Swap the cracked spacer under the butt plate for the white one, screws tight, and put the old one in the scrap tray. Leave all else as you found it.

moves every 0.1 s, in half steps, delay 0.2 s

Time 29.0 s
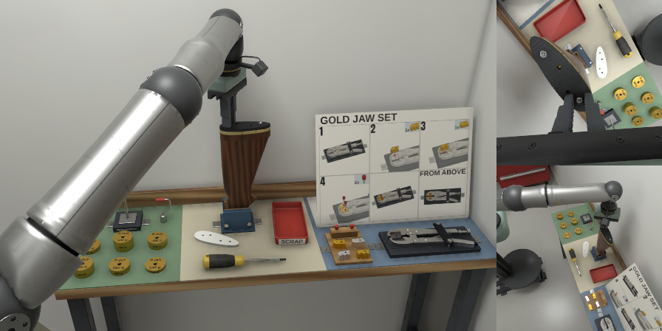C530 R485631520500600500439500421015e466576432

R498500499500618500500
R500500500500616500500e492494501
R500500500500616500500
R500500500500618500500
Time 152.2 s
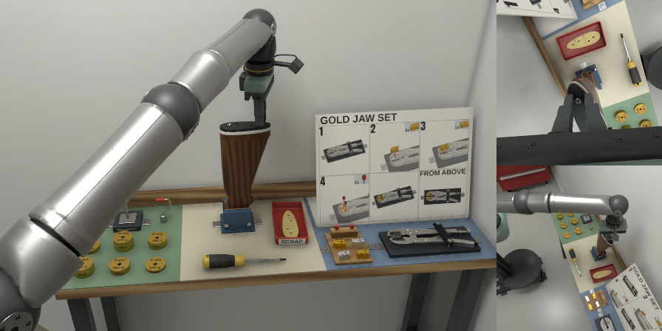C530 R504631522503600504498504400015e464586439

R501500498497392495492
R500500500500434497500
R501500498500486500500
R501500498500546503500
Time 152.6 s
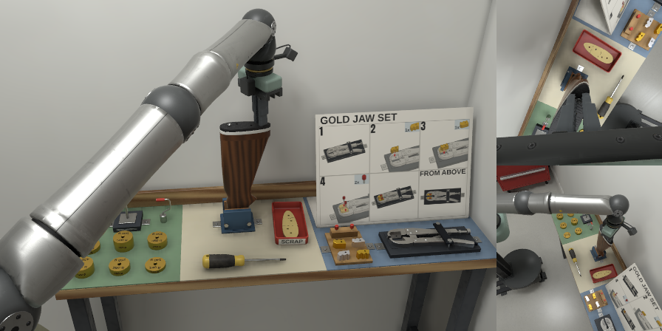C530 R504631522503600505566502425008e464586438

R500500500502594504497
R500500500503614505504e504496495
R501500498503616505500
R501500498503616505500
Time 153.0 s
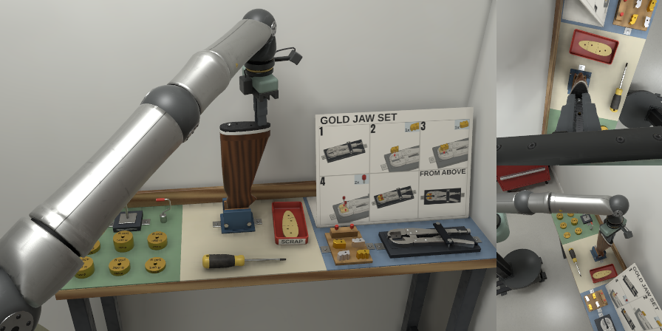C530 R504631522503600505514504401008e464586439

R501500498502618504500
R500500500503618505500
R500500500503618505500
R501500498503618505500
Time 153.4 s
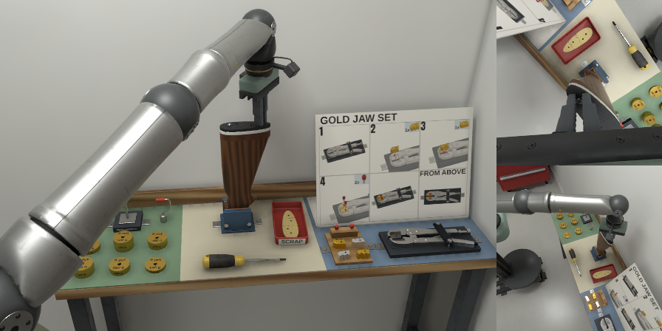C530 R504631522503600505432505427008e464585438

R501500498503616505500
R501500498503616505500
R500500500502618507500
R500500500502618507500
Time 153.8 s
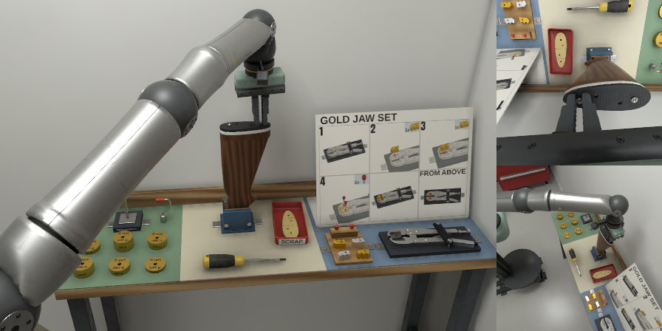C530 R504631522503600505400503507008e463584438

R500500500503618505500
R501500498503616505500
R501500498503616505500e503498497
R501500498503618505500
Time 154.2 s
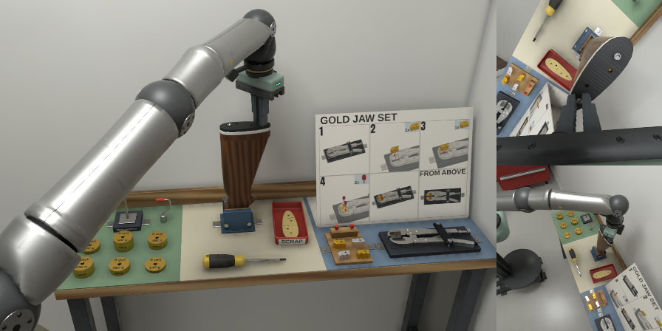C530 R504631522503600505443498582008e462584439

R501500498503618505500
R501500498503616505500
R501500498503616505500
R501500498503618505500
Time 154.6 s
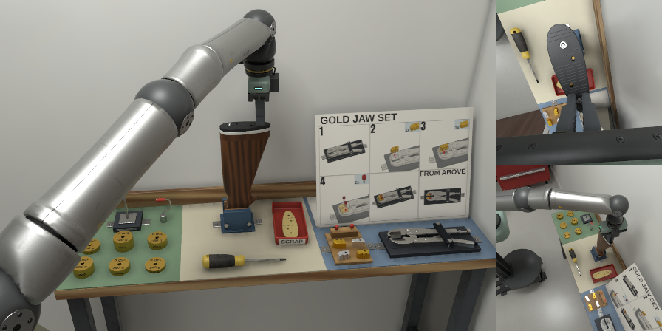C530 R504631522503600505529495596008e461584439

R501500498503618505500
R501500498503616505500
R501500498502608504510
R501500498500566503507
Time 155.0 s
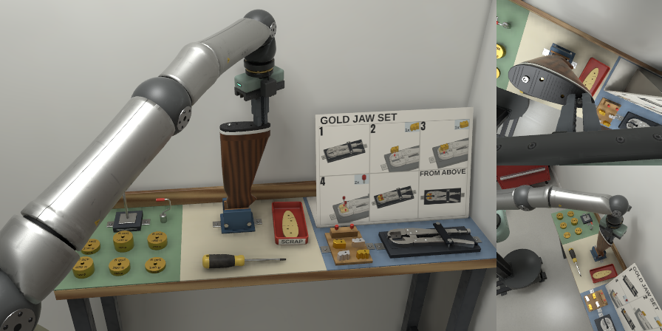C530 R504631522503600505593496538008e460583440

hold
R500500500500502500500
hold
hold
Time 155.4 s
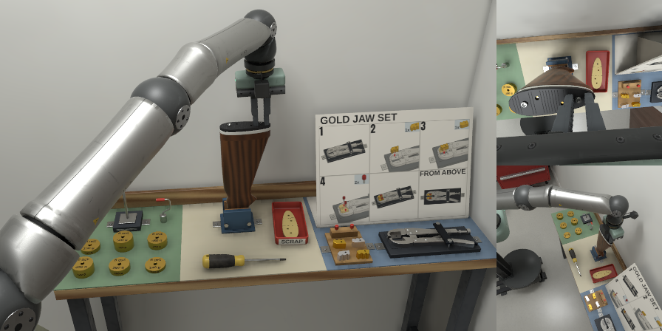C530 R504631522503600505600497509015e460584440

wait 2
R500500500498452499500
R500500500497404495500
R500500500497386495500
R500500500497384495500
R500500500497384495500
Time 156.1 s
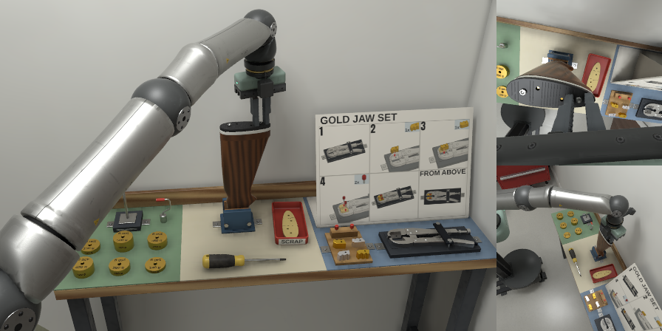C530 R504631522503600504585495553015e460584440

R500500500497382495500e509502495
R500500500497382495500
R500500500497384495500
R497500500497382495500
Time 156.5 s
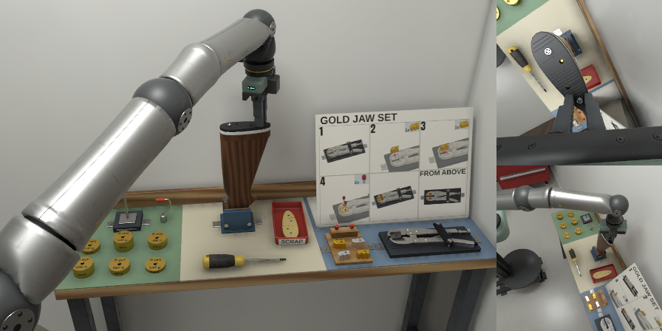C530 R504631522503600505500495600015e462584439

R500500500497382495500
R503500500497384495500
R500500500497384495500
R500500500497384495500
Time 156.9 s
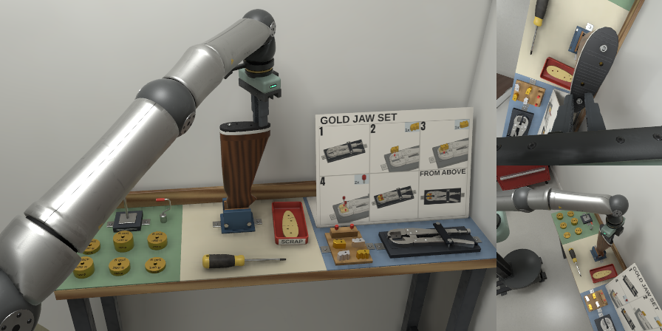C530 R504631522503600505429499571015e462584439

R500500500497382495500
R500502500497382495500
R500500500497382495500
R500500500497384495500
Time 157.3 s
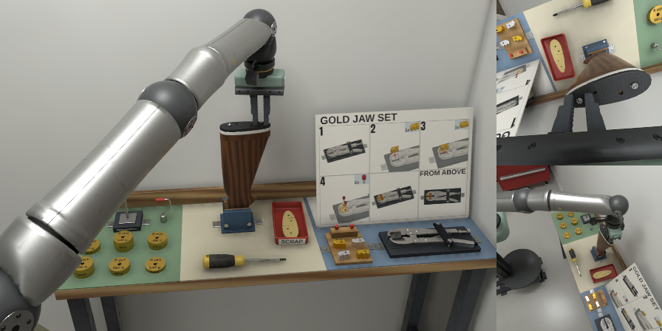C530 R504631522502600505402503479015e463585439

R500500500497382495500
R500500500498382493500
R500498500498384493500
R500498500497384495500e505510497
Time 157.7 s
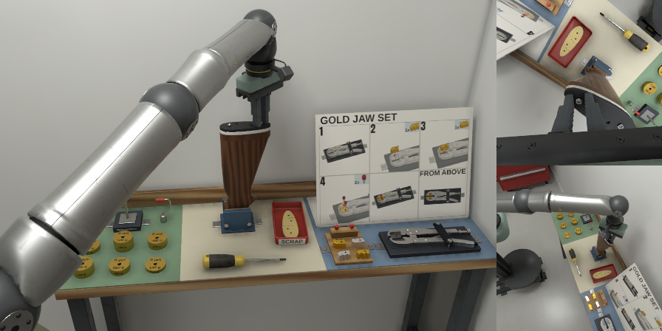C530 R504631522502600505446505416015e464585438

R500500500497382495500
R502500501497382495500
R499500502497392495492
R499502502498434496500
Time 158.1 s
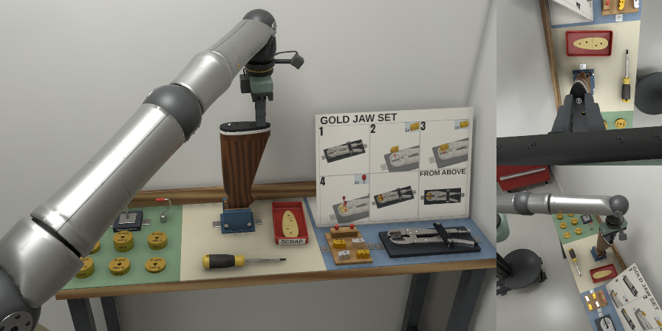C530 R504631522502600505532504405015e465587438

R501502498500486500500
R501502498500546503500
R501502498502594504497
R500502500503614505500
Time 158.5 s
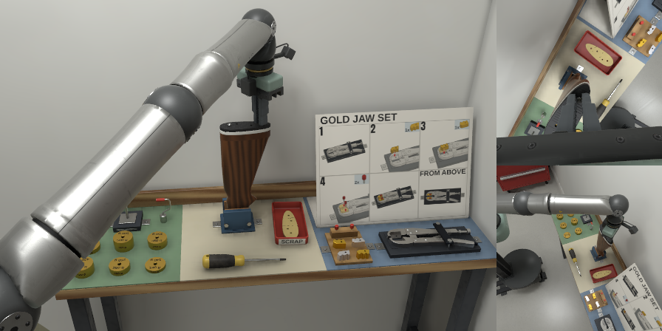C530 R504631522502600505561502421008e464587439

R501502498503616505500
R501502498503618505500
R501502498503618505500
R501502498502618507500
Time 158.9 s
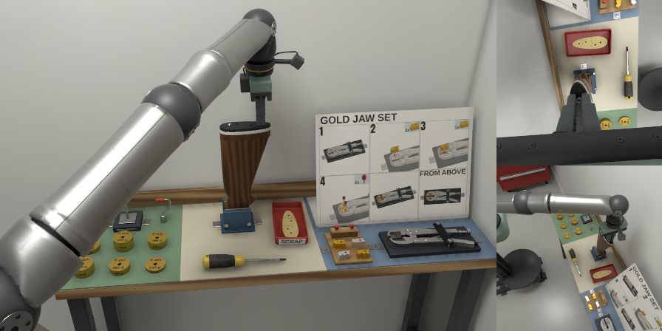C530 R504631522503600505482505402007e464585438

R501502498501618506500
R501502498502616504500
R500502500503618505500
R501502498503618505500e503502500
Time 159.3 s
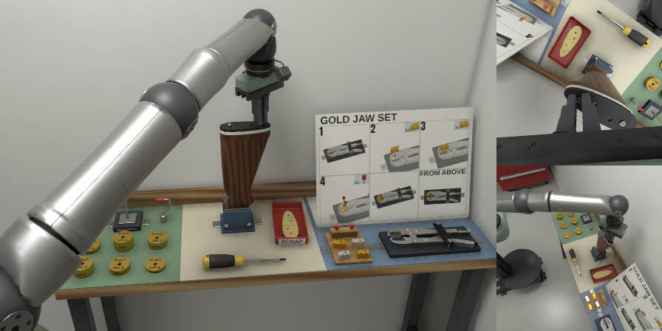C530 R504631522503600505412505453007e463585439

R501502498502618507500
R501502498502618507500
R500502500503616505500
R500502500503616505500
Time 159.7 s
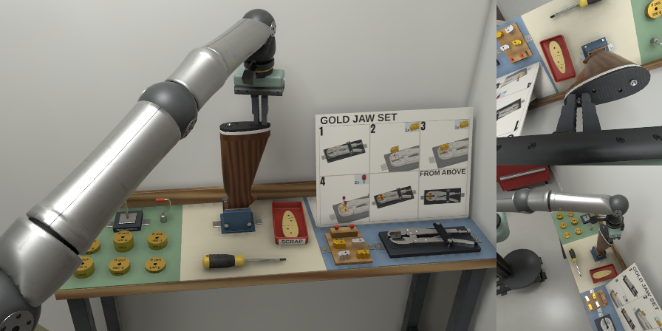C530 R504631522502600505408500540007e462586439

R501502498503618505500
R501502498503618505500
R501502498503616505500
R501500498502616507500
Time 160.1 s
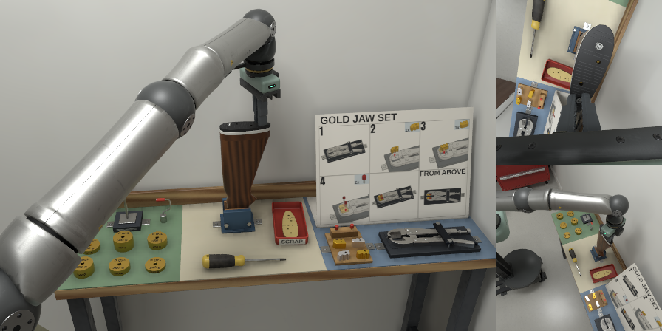C530 R504631522503600505474496596007e462584439

R501500498502618507500
R501500498503618505500
R501500498503618505500
R501500498502616504500
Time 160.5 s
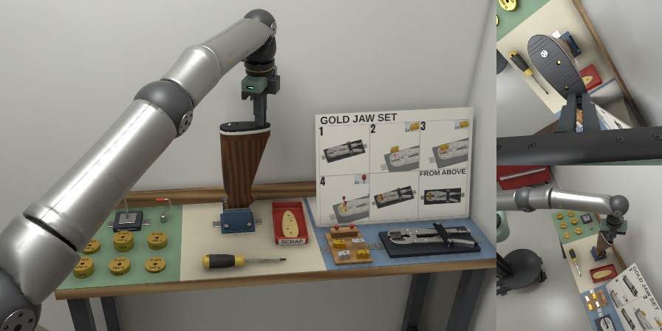C530 R504631522502600505559495581007e460584440

R501500498502608504508
R501500498502566501500
R500500500500522500500
hold
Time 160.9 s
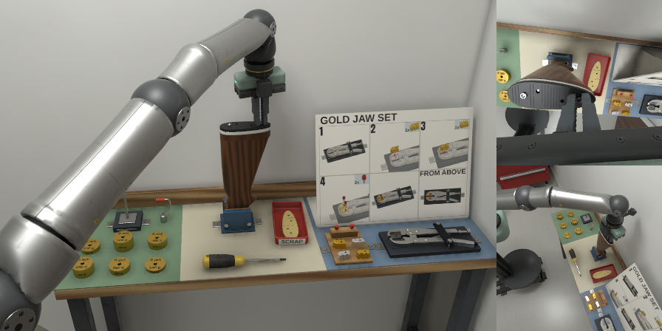C530 R504631522503600505599497513015e460584440

hold
hold
R500500500
hold
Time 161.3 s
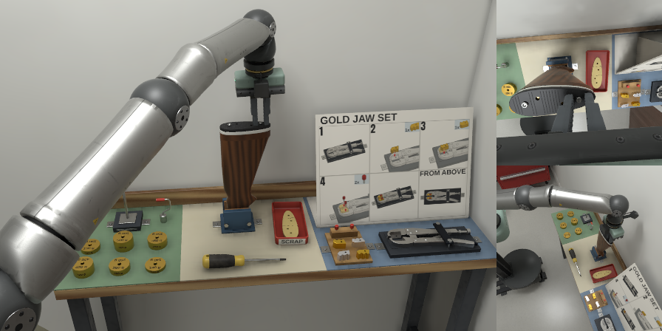C530 R504631522503600504600497509015e459584441

hold
R500500500502500501505
hold
R500500500500500500500
hold
R498488493498498499540e505486491
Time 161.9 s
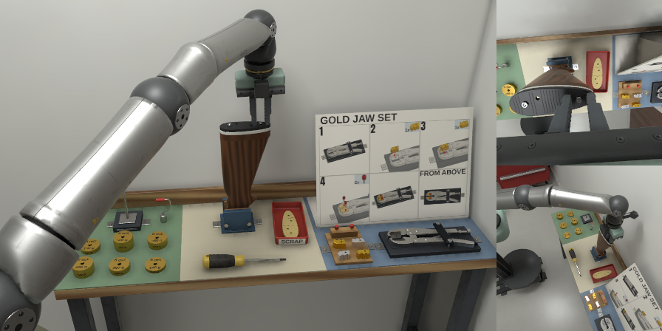C530 R504631522503600505600497509020e459584440

R495470478497494500500
R487466459494486501500
R476482440491474498500
R468496428488468498500
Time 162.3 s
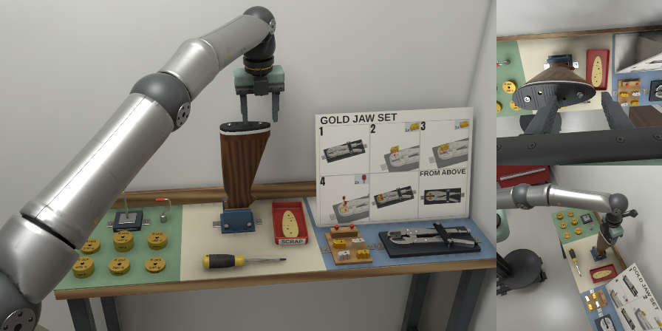C530 R503627519503600503599497513060e460575435

R467500422487466497500
R470506429487466497500
R470514435487466497500
R471524443488466496500
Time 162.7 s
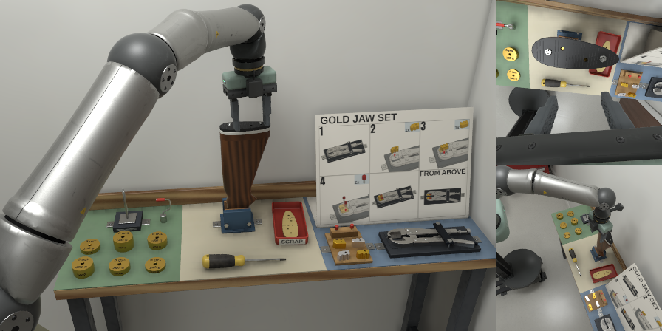C530 R497626503505600496593497537060e456556423

R472534452487466494500
R476544460488466493500
R478554470489466494500e493488489
R479560475491466492500e497496497
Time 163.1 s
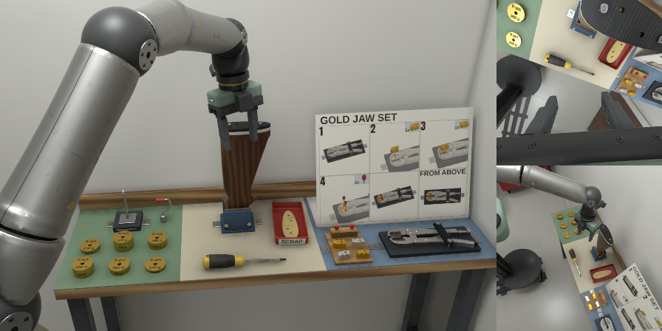C530 R491633491511599488580498560060e451549417

R481570482489466491500e494502508
R478574485490466490500e493506515
R480574487492466491500
R480574487493466489500
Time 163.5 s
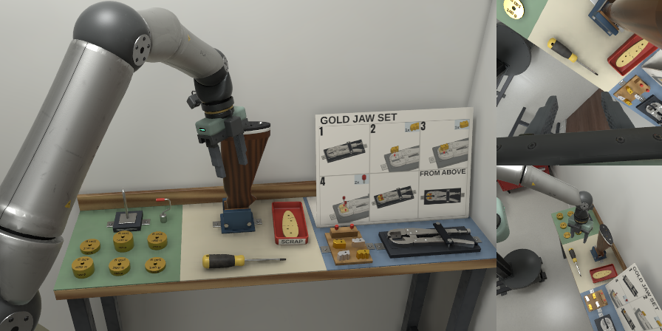C530 R486647486521597485562499579060e450549418

R482572488493468489500
R480574487493466489500
R480574487496466489500
R480572489497466488500e484518526
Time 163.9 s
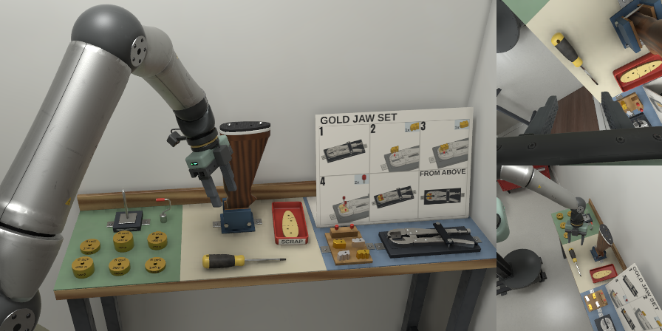C530 R482663483532594487539499592060e448551423

R482572488497466488500
R480574489497466488500
R480572489497466488500
R480566489499470489500
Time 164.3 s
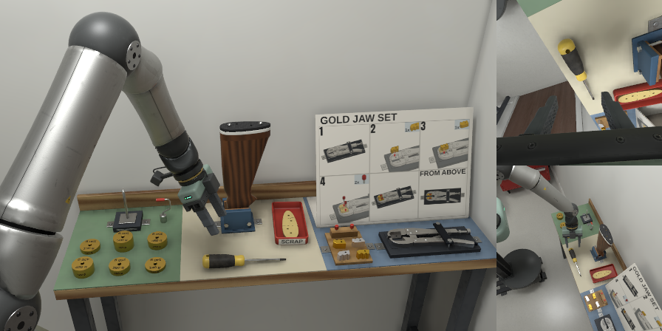C530 R478680480543590495514499599060e443556430

R485552493499476492500
R490532497499484494500
hold
hold
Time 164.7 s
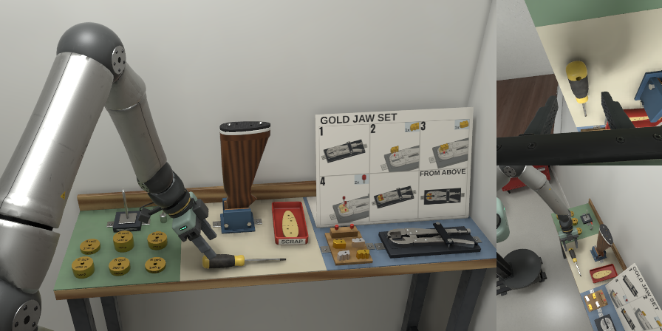C530 R474693478550586503493501600060e435561437

R501500498
hold
R500500500
R509512502500500500485e509510505
R523536503e516528518
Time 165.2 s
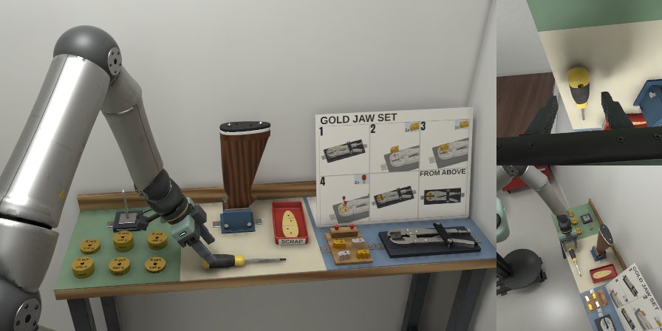C530 R474694478551586504491500600060e435561437

R529546503e514538524
R522540502e511532519
R514526501501498498500e506522512
R511516499
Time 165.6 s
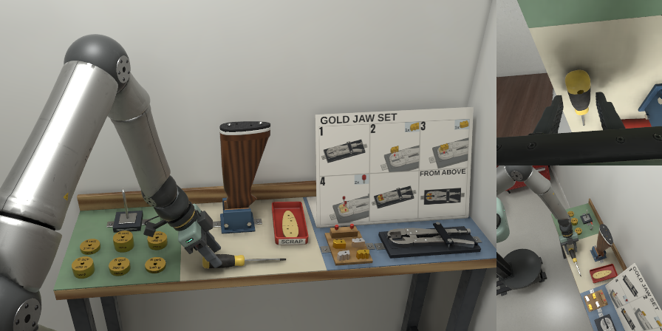C530 R478701479551586504491501600045e438568442

R506508499
hold
hold
R499500502500500500460
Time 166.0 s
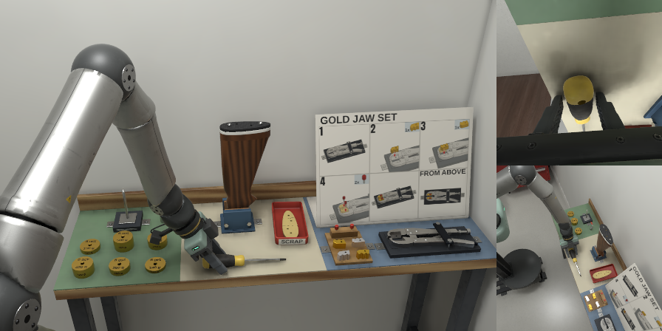C530 R480704479551586505491500600045e438570443

R499500502500500500460
R500500500500500500463
hold
hold
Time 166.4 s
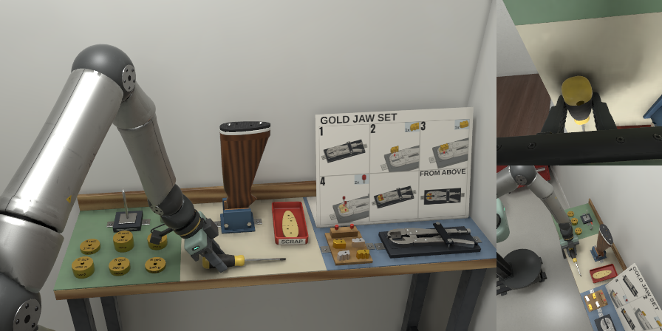C530 R480704479551586505491500600033e438570443

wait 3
R502468501500508510500
R506436502499516520500
R509412502500520526500
R507400503502522530500e573442412
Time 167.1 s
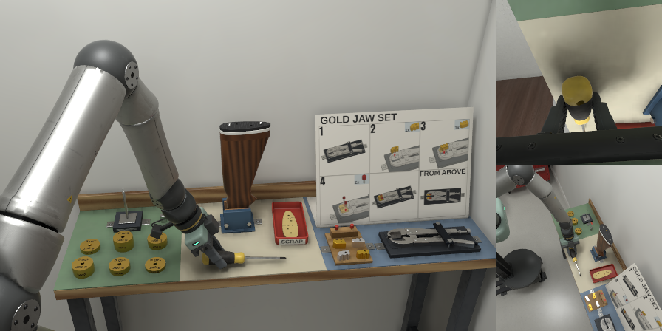C530 R481697479545589502497500600033e444565437

R506394505502524532500e567450410
R509392505502524532500e554460417
R506392505503524531500e542466426
R506392505506524531500
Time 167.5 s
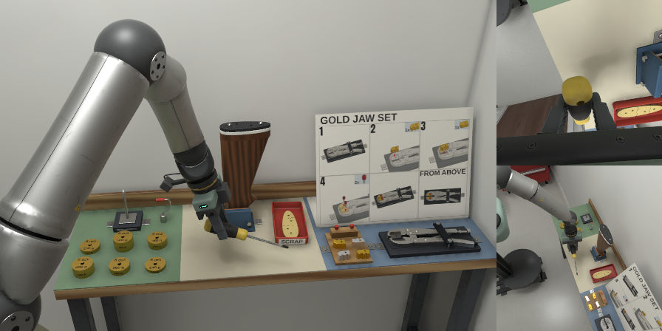C530 R482675480523597497514500599033e457554419

R508392506508524532500
R508392509509524530500
R507392511510524529500
R507390511512524530500e514486454
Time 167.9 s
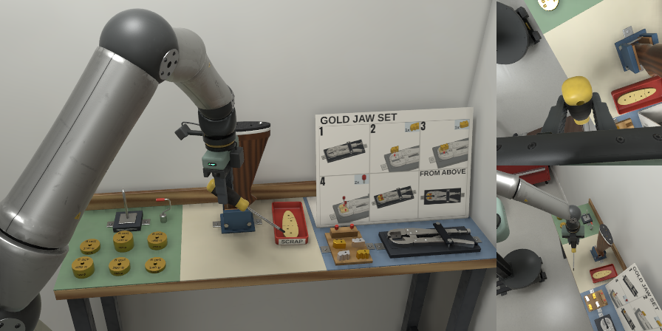C530 R484651481500600500532500595033e462548406

R508390509515524530500e515490456
R510390510515522530500e510490462
R507390511514522527500e505490468
R508390512516524525500e504490470
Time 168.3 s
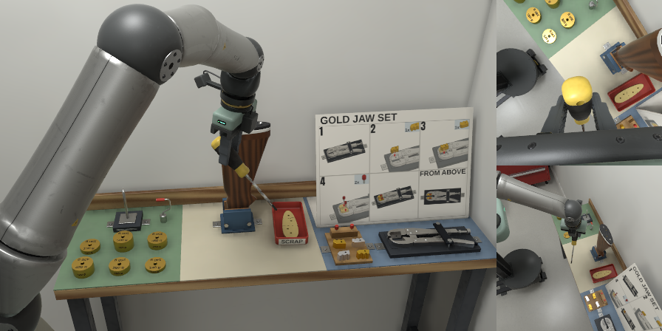C530 R486627484479597512548500587033e464545397

R512390514519524528500
R515392520520524526500
R518402538523528526500
R525414558527530527500
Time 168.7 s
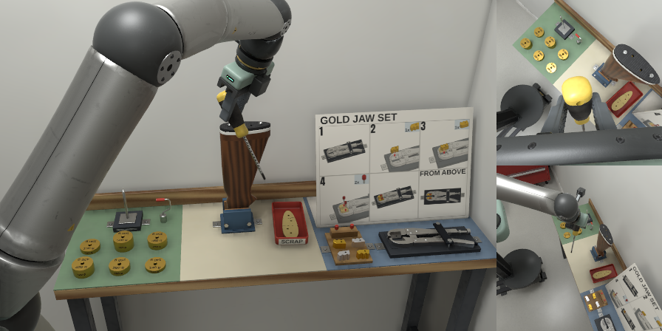C530 R488603487464589529564500577033e465543391

R535438582530530527500
R540464597528528525500
R540484607527526521500e545556544
R542496608527524517500e541558545
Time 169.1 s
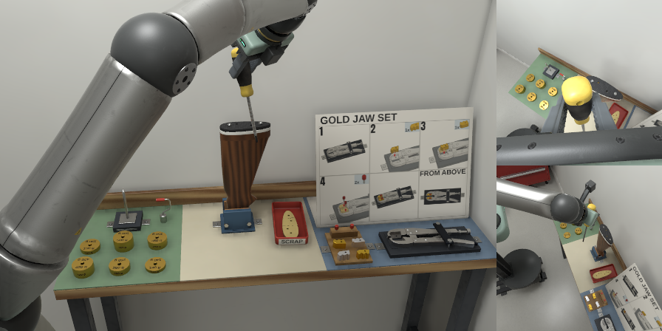C530 R494588503457572554579501562033e471549395

R535500590523520513500e527552540
R526500567518516509500
R512500536510510503500
R503502512
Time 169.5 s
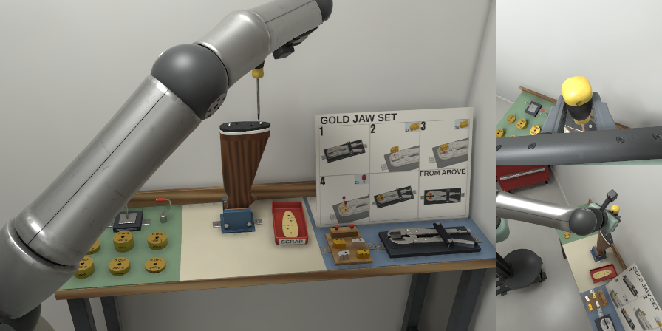C530 R502587523459557571587501549033e478561404

hold
hold
hold
hold
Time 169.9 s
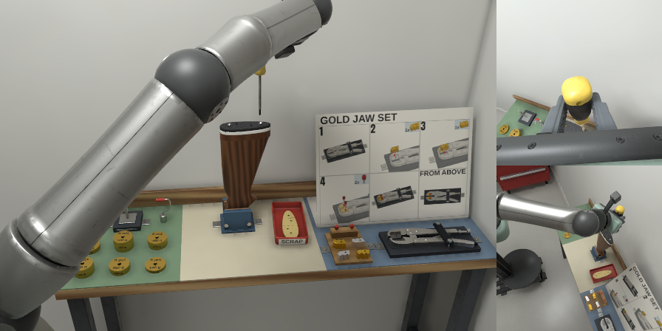C530 R502587524460556573588500548033e478561405

R501510498500492500500
R503518497500486500500
R501518498502490501500
R498512499
R498510499
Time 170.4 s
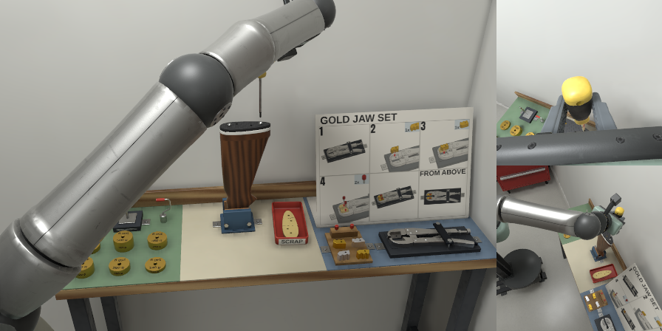C530 R503590524456556570585500553033e480564407

R502510501
R500510500
R500510500
R500508500
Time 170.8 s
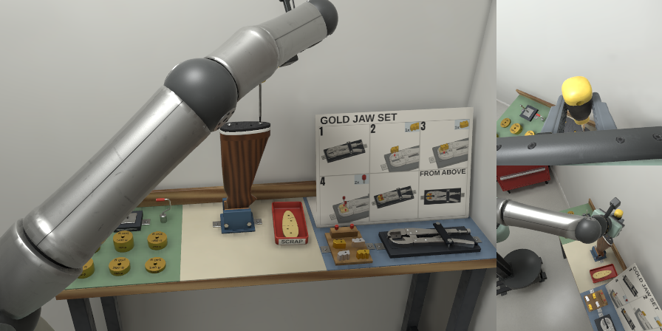C530 R502592524455556570584500554033e480565406

hold
hold
hold
R500504503499514502500
R500504503499528502500
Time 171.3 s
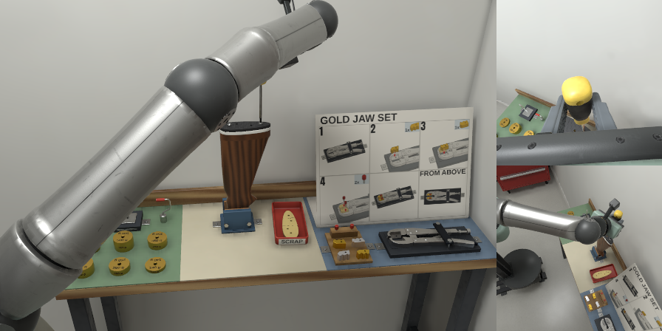C530 R502593524456556570584500554033e480565406

R500504500498534499500
R502504501497534500500
R504504501497536503500
R503504500497536503500
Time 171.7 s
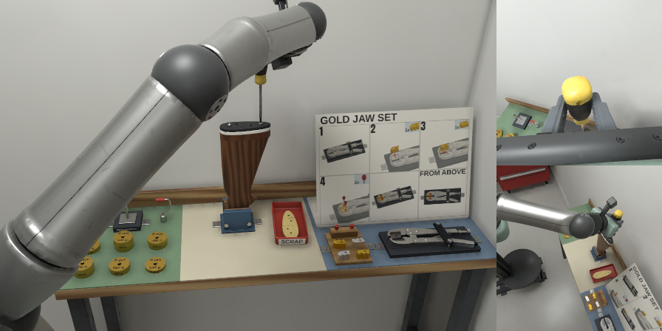C530 R503593524470555578593499536033e475555399

R503504500497536500500
R503506500496536502500
R503506500496536502500
R503506500496536502500
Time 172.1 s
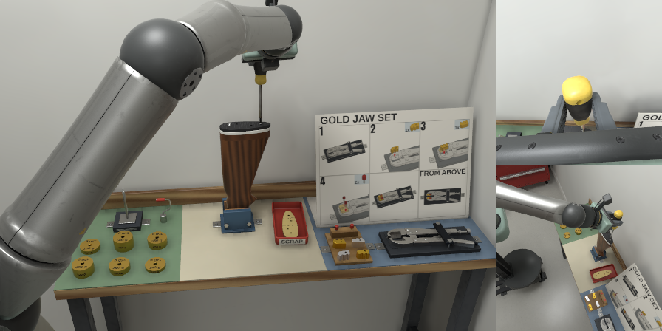C530 R503593524491555583599500511033e467546396

R503506500496538502500
R503506497497538503500
R503506497497538503500
R503506497497538503500
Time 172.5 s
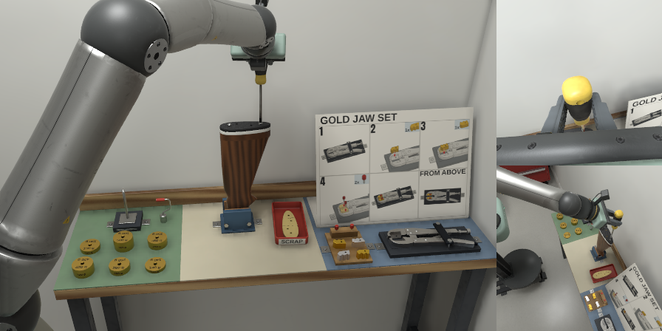C530 R504593525512555583599499486033e456540398

R503508497497538503500
R503506497497538503500
R503504497497526503500
hold
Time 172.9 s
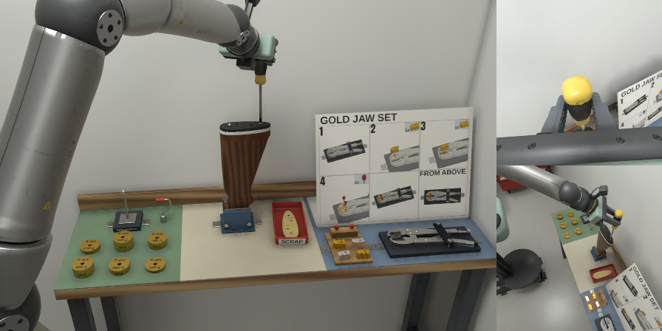C530 R504593524532555577592499462033e441536404

hold
hold
R501504498499498502500
R500498497499488502500e518502491
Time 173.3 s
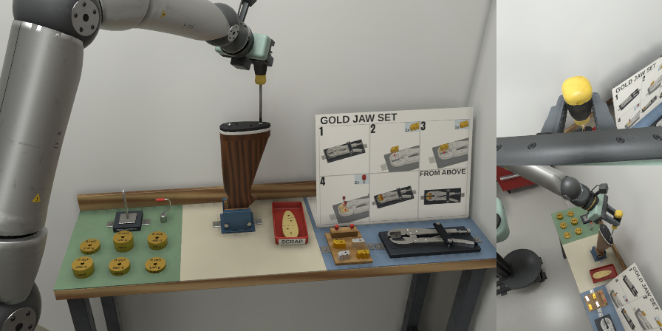C530 R505593524536555575590500456033e439536405

R498486499499490502500
R494474501497492500500
R483476502497478500500
R476490501500462500500
